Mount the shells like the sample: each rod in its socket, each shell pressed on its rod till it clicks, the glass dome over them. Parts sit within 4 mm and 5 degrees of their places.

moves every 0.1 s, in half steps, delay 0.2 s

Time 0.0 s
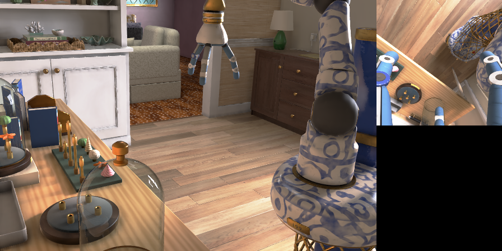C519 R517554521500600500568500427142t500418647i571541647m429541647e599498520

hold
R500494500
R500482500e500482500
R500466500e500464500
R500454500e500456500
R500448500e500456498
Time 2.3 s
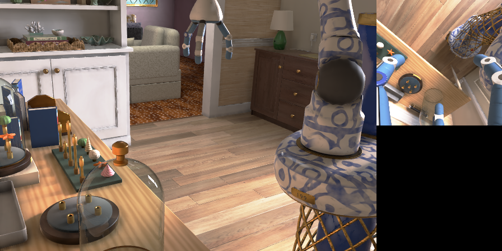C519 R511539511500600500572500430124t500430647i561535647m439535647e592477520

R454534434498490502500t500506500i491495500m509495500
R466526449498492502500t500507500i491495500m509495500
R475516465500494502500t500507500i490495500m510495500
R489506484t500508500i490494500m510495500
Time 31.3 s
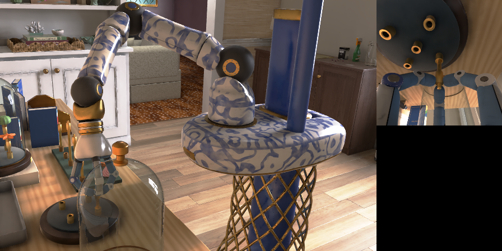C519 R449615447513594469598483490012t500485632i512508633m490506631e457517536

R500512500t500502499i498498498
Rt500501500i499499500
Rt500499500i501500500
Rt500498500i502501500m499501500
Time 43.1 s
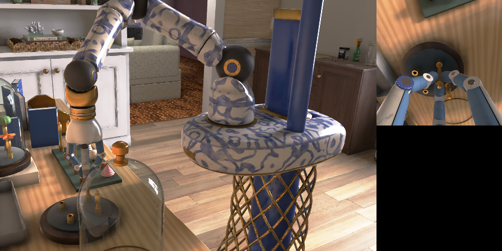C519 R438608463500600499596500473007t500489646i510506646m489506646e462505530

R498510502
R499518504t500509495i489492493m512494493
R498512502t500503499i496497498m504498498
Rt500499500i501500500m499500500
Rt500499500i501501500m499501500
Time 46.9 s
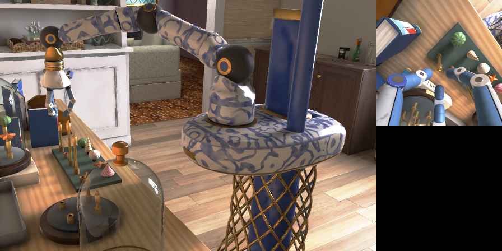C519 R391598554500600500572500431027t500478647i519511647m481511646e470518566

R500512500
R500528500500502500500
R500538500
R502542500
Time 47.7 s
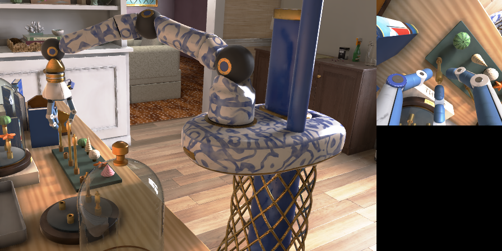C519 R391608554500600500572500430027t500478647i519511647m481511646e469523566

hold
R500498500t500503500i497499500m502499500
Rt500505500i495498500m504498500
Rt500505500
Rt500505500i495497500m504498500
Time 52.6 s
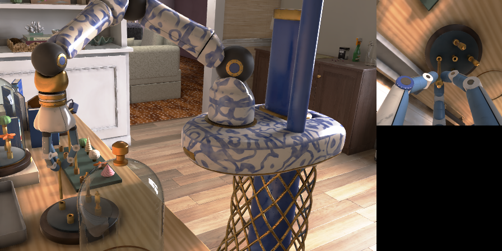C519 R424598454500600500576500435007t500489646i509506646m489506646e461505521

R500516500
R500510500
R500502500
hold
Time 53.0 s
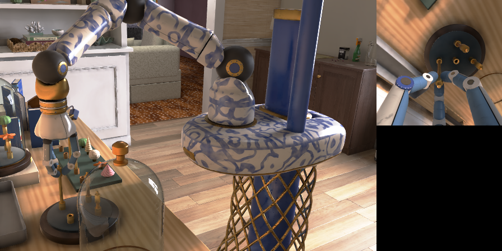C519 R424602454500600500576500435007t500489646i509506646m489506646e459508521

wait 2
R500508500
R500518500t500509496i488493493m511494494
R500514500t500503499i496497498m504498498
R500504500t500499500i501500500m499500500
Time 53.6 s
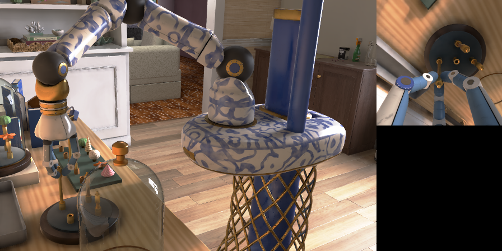C519 R424603454500600500576500435007t500489646i509506646m489506646e459508521

Rt500499500i501501500m499501500
Rt500498500i501501500m499501500
Rt500498499i502501499m498501499
Rt500495500i505503500m496503500
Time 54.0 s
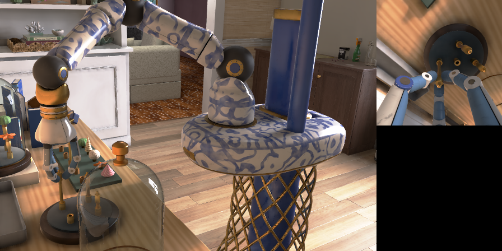C519 R424605454500600500576500435011t500487647i511507647m487507646e459509520

hold
Rt500496500
Rm499500500
R500496500t500499500
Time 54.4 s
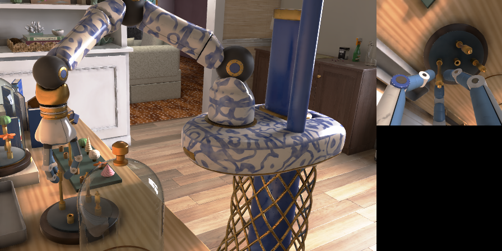C519 R424605454500600500576500435020t500482647i515509647m484509646e459509520

R500484500
R500470502
R498460513
R494456525t500497500i503501499m498502500
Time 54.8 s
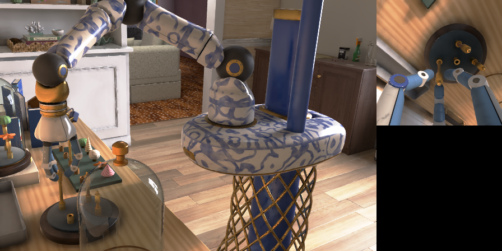C519 R424603454500600499576500434022t500481647i516510647m483509646e459508520

R491458550
R489462573502502500500i503501500
R489474589e527470560
R490484595500502500500e530474564
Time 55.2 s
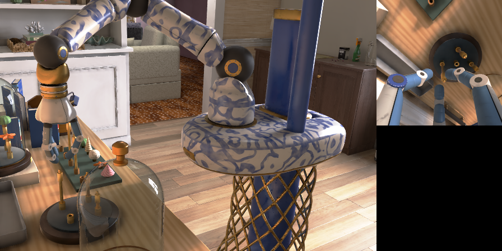C519 R423594462500600500575500434026t500478647i518510646m482511646e462503526

R489490597500504500500e528482564
R487494600e527490562
R485498600e527494558
R487498598500502500500e526496554
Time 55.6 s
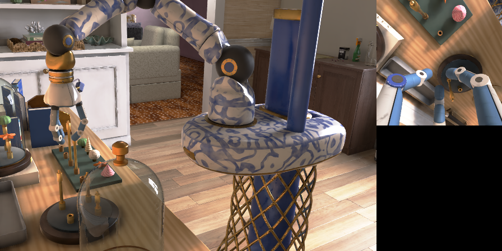C519 R420590483499600500574500433028t500478647i519511647m481511646e468498540

R488500592500504500500e525498548
R490504581
R492508560
R495510540502502500500
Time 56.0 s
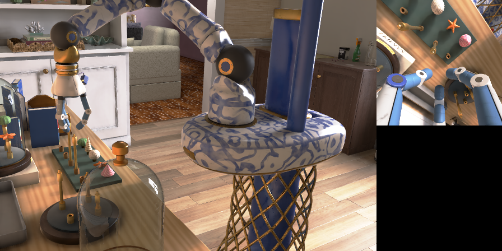C519 R417590504499600499573500431028t500478647i519511647m481511646e474497553

R498508521
hold
R500500500
hold
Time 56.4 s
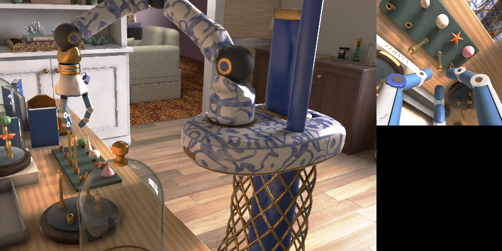C519 R416592512499600500572500431028t500478647i519511647m481511646e477498558

hold
hold
R500512500
R500528500
R500540500
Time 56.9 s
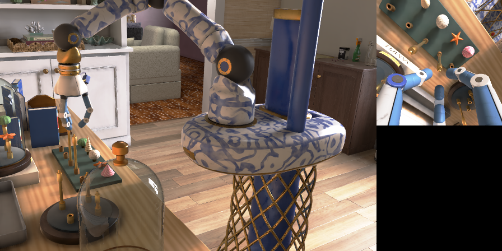C519 R416592512499600500572501431028t500478647i519511647m481511646e476498558

R502542500
R502538500
R500528500
R500514500
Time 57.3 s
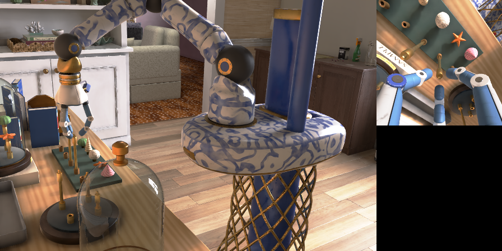C519 R416600512500600500572500431028t500478647i519511647m481511646e474502558

R500504500
hold
Rt500503500i497499500m502499500
Rt500505500i495498500m504498500
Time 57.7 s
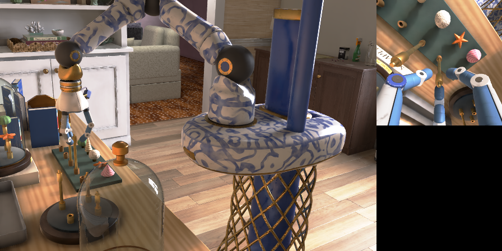C519 R416604512499600500572501431028t500478647i519511647m481511646e473504558

Rt500505500
Rt500505500i495497500m504498500
Rt500505500i495497500m504497500
Rt500505500
Rt500505500i495497500m504497500
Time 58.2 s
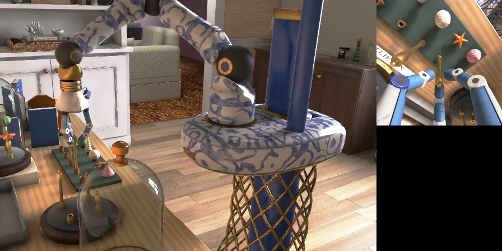C519 R416604512499600500572501431018t500483647i515509647m485509646e473504558

Rt500505500i495497500m504498500
Rt500501499i498499499m501499499
Rt500505497i492495495m507496496
Rt500510494i487492491m513492492
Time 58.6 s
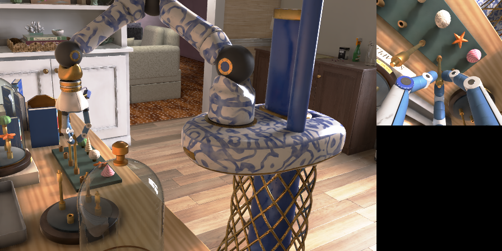C519 R416604512499600500572501431010t500488647i511507648m488507647e473503558

Rt500513493i484490489m516491490
R500496500
R500482500i485491490
R502468498
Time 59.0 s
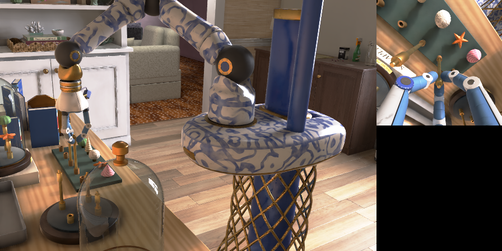C519 R416604512499600500572501431007t500489646i510506646m489506646e473504558

R505466481
R511470459500498498500
R519476434e493480463
R523480413500498500500
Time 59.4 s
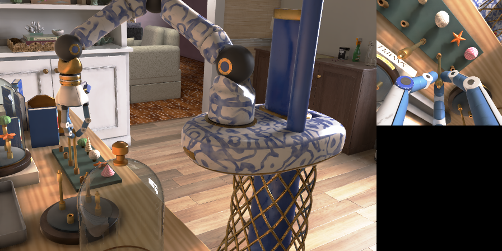C519 R417598510499600500572501431007t500489646i510506646m489506646e474501557

R527482402
R528482404500498500500
R528482404
R527484402498498500500
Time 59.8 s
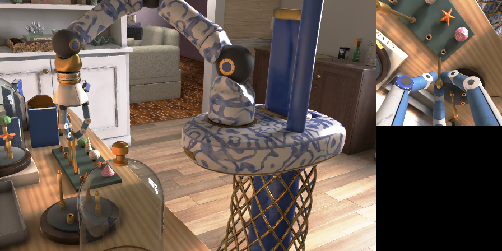C519 R422594492500600500573501432007t500489646i510506646m489506646e471497548

R525482402
R524478404500496498500
R519478403e488502431
R517480403
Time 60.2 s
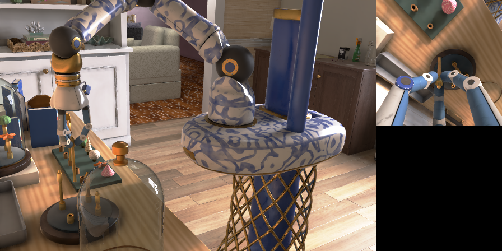C519 R428590471499600500574501433007t500489646i510506646m489506646e468497535

R518480407498498500500
R516486416
R511494435
R509502458
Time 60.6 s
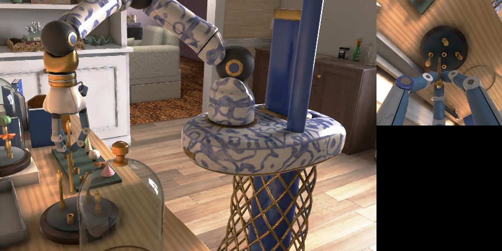C519 R432586450500600500575500434007t500489646i510506646m489506646e465498520

R505504481
hold
hold
hold
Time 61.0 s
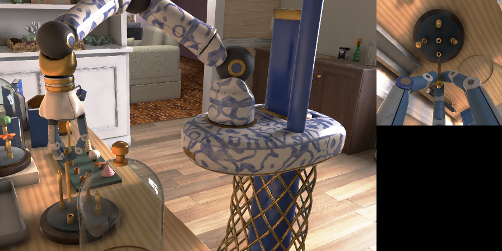C519 R434585439500600500575500434007t500489646i510506646m489506646e464500512

hold
R498512500500498502500
R498528500
R500532500500500500500
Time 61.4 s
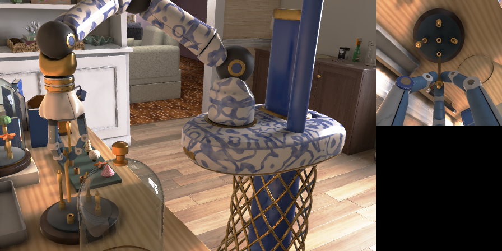C519 R434586439500600500576500435007t500489646i510506646m489506646e464500512

R500528502
R500524502
R500520500
R500518500
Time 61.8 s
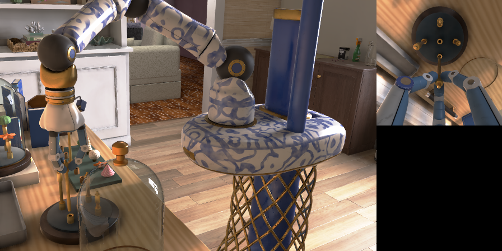C519 R433592440500600500576500435007t500489646i510506646m489506646e462503512

R500516500
R500510500
hold
hold
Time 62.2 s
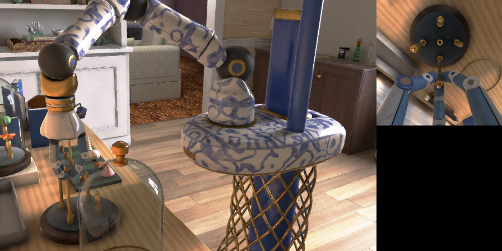C519 R433596440500600500576500435007t500489646i510506646m489506646e461505511

hold
R502508500
R504516501t500509495i489493493m511494493
R504514501t500503499i496498498m504498498
Rt500499500i501500500m499500500
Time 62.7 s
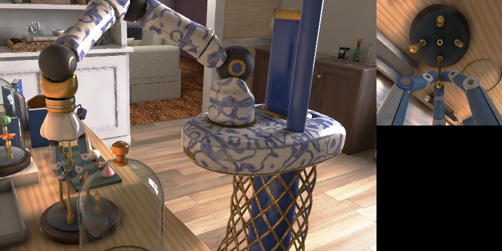C519 R434597440500600500576500435007t500489646i509506646m489506646e461506511

R500500500t500499500i501501500m499501500
Rt500498500i501501500m499501500
Rt500498500i502501500m498501500
Rt500495500i505503500m496502500
hold
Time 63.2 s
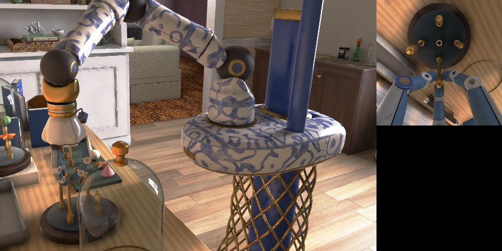C519 R434599440500600500576500435012t500487647i511507647m487507646e461506511

hold
Rt500498500m499501500
R500496500
R500482500
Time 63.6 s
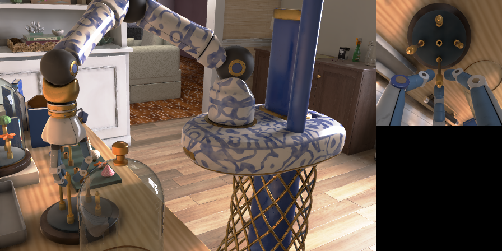C519 R434599440500600500576500435020t500482647i516509647m484509646e461506511

R499466504
R493456516e513474514
R486454533t500497500i503501500m497502500
R476458561500502500500
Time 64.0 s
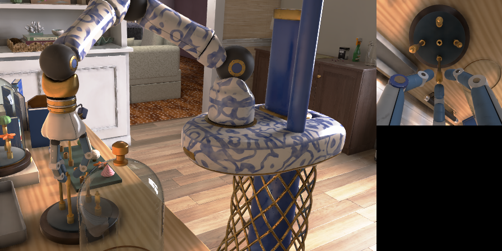C519 R434595440499600500576500435022t500481647i516510647m484509646e461505512

R470466584
R468476597
R469488601502502500500
R470496603e520488566
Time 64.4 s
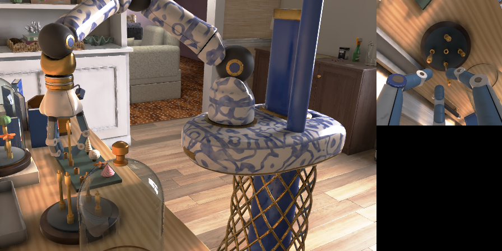C519 R429586452499600499575500434027t500478647i519511647m481511646e465498522

R470500603500502498500e521490563
R469498603
R469496603502502500500
R469496603
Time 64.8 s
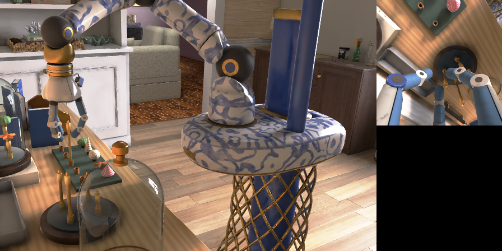C519 R422585475499600499574500433028t500478647i519511647m481511646e469496537

R469496603
R469498603500502500500
R471500603
R473502600502502500500
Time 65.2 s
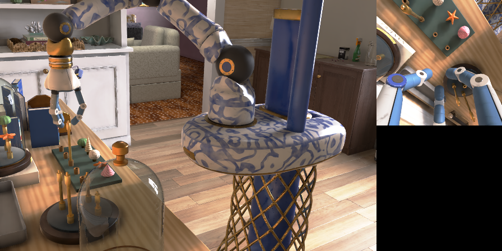C519 R415584498500600500574500433028t500478647i519511647m481511646e473496550

R474504592502502502500
R482508568e510508523
R488510545500502500500e504506511
R494506521
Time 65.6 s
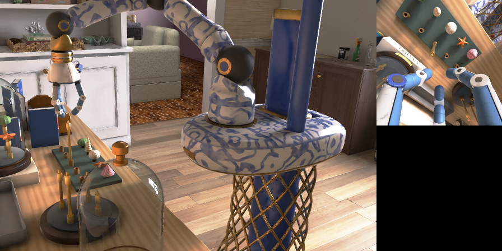C519 R409585520500600500573500431028t500478647i519511647m481511646e477499560

R497502507
hold
hold
hold
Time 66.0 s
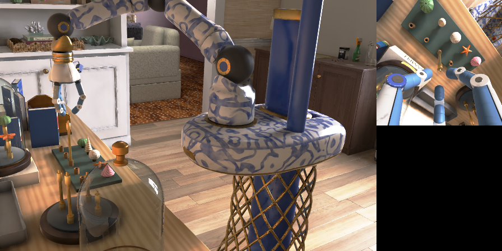C519 R408586526500600500572500431028t500478647i519511647m481511646e478500562

hold
R502514500
R502528500
R502538500
R502544500
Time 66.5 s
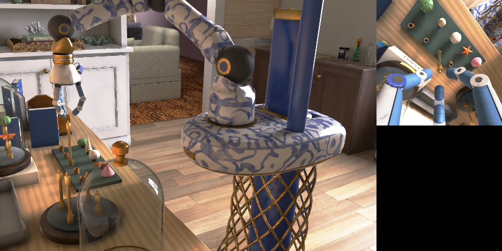C519 R408588526500600500572500431028t500478647i519511647m481511646e477501562

R500538500
R500528500
R502516500
hold
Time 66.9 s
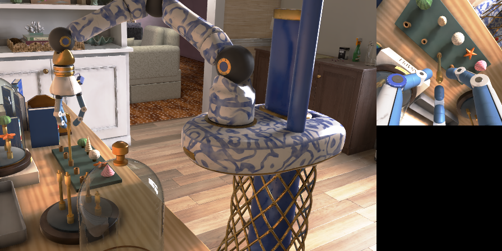C519 R408597526500600500572500431028t500478647i519511647m481511646e475505563

hold
Rt500503500i497499500m502499500
Rt500505500i495498500m504498500
Rt500505500
Rt500505500i495497500m504498500
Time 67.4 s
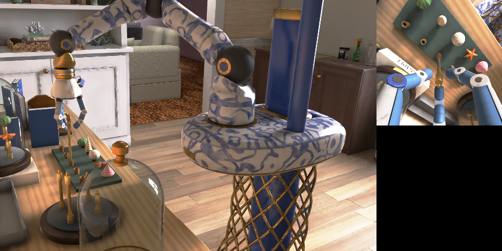C519 R408598526500600500572500431026t500479647i518510647m481511646e475506563

Rt500505500i495497500m504498500
Rt500505500i495497500m504498500
Rt500505500i495497499m504497500
Rt500505500i495497499m504497500
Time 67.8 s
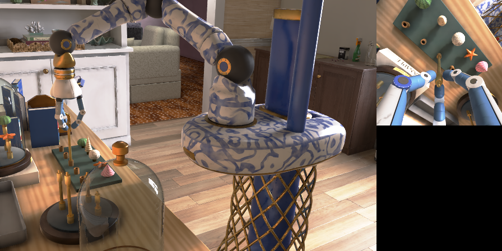C519 R408598526500600500572500431014t500486647i512507647m486508646e475506563

Rt500501499i498499499m501499499
Rt500505497i492495496m507496496
Rt500510494i486492491m513492492
Rt500513493i483490489m516491490
R500496500
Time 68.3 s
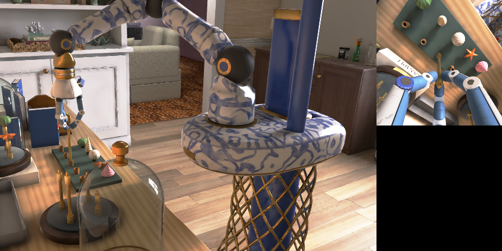C519 R408598526500600500572500431009t500488646i510506647m488507646e475506563

R498480500i485491490
R500466498
R507464481
R513470461
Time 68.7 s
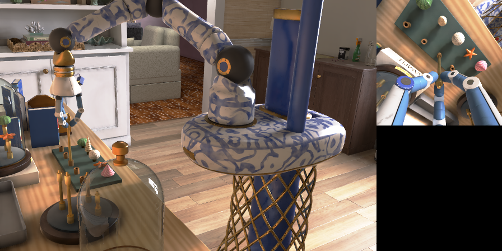C519 R408595526500600500572500431007t500489646i509505646m489507646e475505563

R521476433502498500500
R527478412
R531480399500498500500e490476453
R534482396e489478449
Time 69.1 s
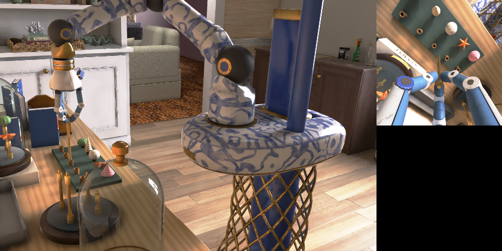C519 R411589515499600501573501431007t500489646i509505646m489507646e476500559

R534484396498498500500e487482449
R537484398498496498500
R539482400
R539482400500498500500
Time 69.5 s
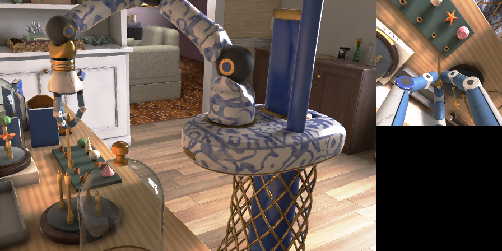C519 R419585492499600500574501432007t500489646i509505646m489506646e473496548

R541480401500498500500
R544480403
R542482405498498500500
R539486412e495494440
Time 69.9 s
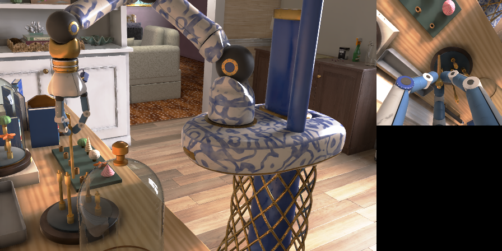C519 R428581470499600500575501434007t500489646i509505646m489506646e470493536

R531494432500498500500
R521500456
R509502480
hold
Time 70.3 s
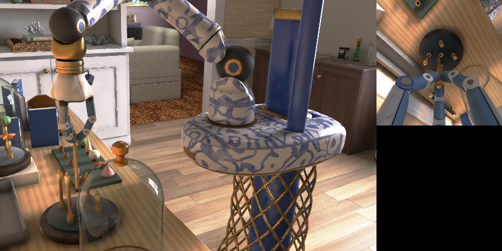C519 R436579453499600501576501435007t500489646i509505646m489506646e469492524

R500500500
hold
R500502500
R500514502
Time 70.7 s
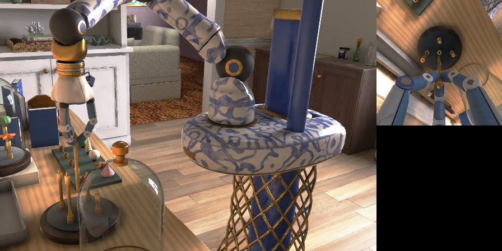C519 R436580451499600500576501435007t500489646i509505646m489506646e469493522

R502526502
R502530500
R502528500498500498500
R500526502
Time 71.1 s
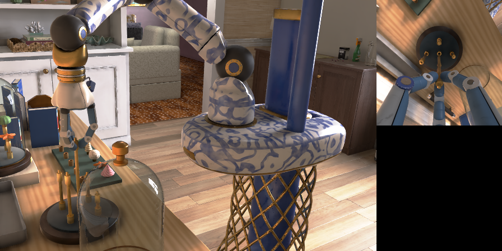C519 R436584451499600500576501435007t500489646i509505646m489506646e468494522

R500520502
R502518500
R502516500
R500510500
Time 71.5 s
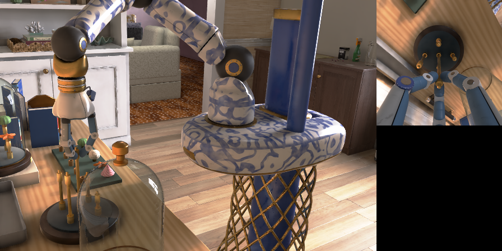C519 R437589451500600499576500435007t500489646i509505646m489506646e466497522

hold
hold
hold
R498504500
R496508503
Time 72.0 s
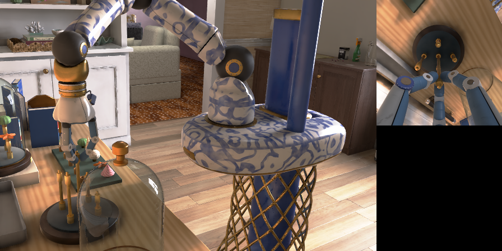C519 R437591451500600499576500435007t500489646i509505646m489506646e465498522

R497510505
R499510504t500509495i489493493m512494493
R500506502t500503498i496498498m504498498
R500502500t500499500i501500500m499500500
